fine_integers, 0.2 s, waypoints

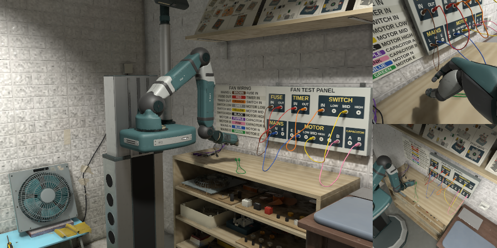R 60 517 104, -52 68 -52, 80 61 0, 12, tips 15 28 124, 15 66 125, 6 44 75. Base. Camera 1241 -838 457, -75 65 -14, 66 75 -1
5979,51653,10373,-9582,-19373,-5458,1227,1495,2756,12413,1527,6596,12526,628,4369,7472,0,0,0

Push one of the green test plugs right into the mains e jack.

7487,53030,6872,-9849,-19272,-5604,1238,1477,2737,12414,1502,6640,12530,624,4363,7475,0,0,0
